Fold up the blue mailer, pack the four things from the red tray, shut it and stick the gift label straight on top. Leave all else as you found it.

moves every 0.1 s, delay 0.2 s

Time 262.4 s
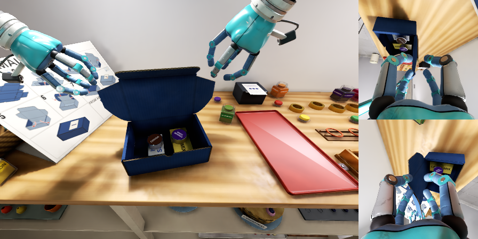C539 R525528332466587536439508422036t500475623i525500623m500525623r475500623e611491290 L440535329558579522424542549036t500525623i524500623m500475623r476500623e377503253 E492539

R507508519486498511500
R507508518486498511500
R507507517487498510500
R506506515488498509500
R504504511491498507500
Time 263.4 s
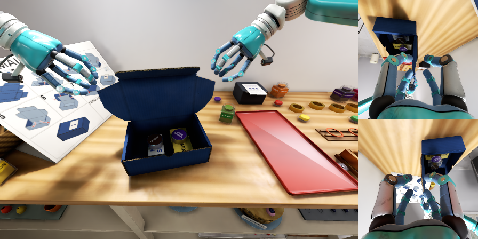C539 R530536347438578498449457425036t500475623i525500623m500525623r475500623e606497290 L440535329558579522424542549036t500525623i524500623m500475623r476500623e377503253 E492539

R495505495502500500500 L505505498502500500500
R490511492503500500500 L511512497503500500500
R488514492 L513515497
R488514495 L512514500
R488513497 L511514502
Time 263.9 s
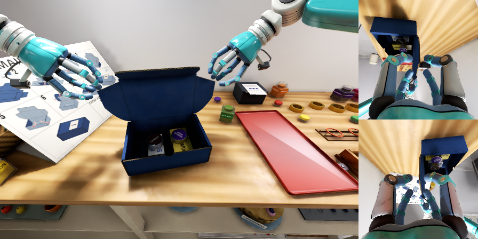C539 R527539345438578500449459424036t500475623i525500623m500525623r475500623e606499289 L443539328558578524424541550036t500525623i524500623m500475623r476500623e377505252 E492539

R490512499 L510512502
R494507499 L506506501
hold
hold
hold
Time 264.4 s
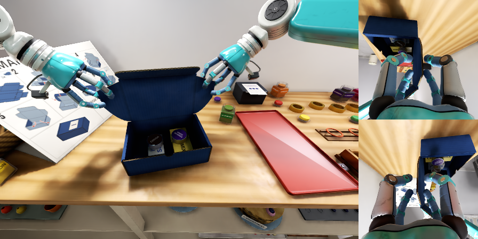C539 R523545345438578500449459424036t500475623i525500623m500525623r475500623e603503289 L448545329558578524424541550036t500525623i524500623m500475623r476500623e381509253 E492539

Rt500505500i494500500m500495500r505500500 Lt500496500i495500500m500505500r505500500
hold
Rt500505500r505500500 Lt500496500m500505500r505500500
Rt500505500i494500500m500495500r505500500 Lt500496500i495500500m500506500r505500500
Rt500505500i494500500m500495500r505500500 Lt500496500i495500500m500506500r505500500
Rt500505500i494500500m500495500r505500500 Lt500496500i495500500m500506500r505500500
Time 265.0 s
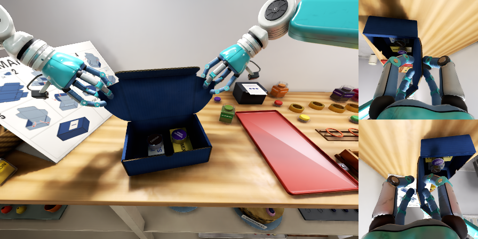C539 R523545345438578500449459424027t500480623i520500624m500521623r480500623e603503289 L448545329558578524424541550027t500521623i520500623m500480623r480500623e381509253 E492539

Rt500505500i494500500m500495500r506500500 Lt500496500i495500500m500506500r505500500
Rt500505500i494500500m500495500r506500500 Lt500496500i495500500m500506500r505500500
Rt500505500i494500500m500495500r506500500 Lt500495500i495500500m500506500r505500500
Rt500505500i493500500m500495500r506500500 Lt500501500i495500500m500506500r506500500
Rt500505500i493500499m500494500r506500500 Li494500500m500506500r506500500
